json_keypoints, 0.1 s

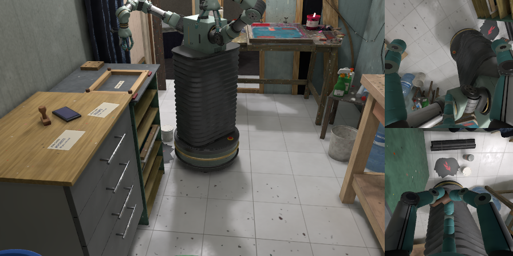R 465 -331 983, -4 -14 -99, -97 -25 7, 14, tips 0 -17 147, 8 5 143, -16 10 146. L 274 359 1210, 0 0 -100, 68 -74 0, 142, tips 0 82 147, 71 -41 147, -71 -41 147. Base. Camera 1444 1682 1599, -53 -68 -51, -78 62 -2
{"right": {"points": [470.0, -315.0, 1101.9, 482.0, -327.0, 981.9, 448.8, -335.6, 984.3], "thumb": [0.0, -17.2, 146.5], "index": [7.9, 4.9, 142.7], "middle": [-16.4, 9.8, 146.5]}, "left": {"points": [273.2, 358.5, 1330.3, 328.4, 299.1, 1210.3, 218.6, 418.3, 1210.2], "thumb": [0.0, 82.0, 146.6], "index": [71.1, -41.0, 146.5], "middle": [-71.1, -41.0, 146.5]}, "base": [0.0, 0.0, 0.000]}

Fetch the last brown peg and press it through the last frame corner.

{"right": {"points": [468.3, -317.5, 1101.9, 473.5, -331.0, 982.4, 454.2, -336.0, 983.8], "thumb": [0.0, -10.6, 143.7], "index": [7.5, 4.7, 142.4], "middle": [-9.5, 1.6, 142.5]}, "left": {"points": [271.1, 355.5, 1331.5, 326.5, 296.3, 1211.5, 216.7, 415.6, 1211.5]}, "base": [5.7, 5.7, 0.000]}
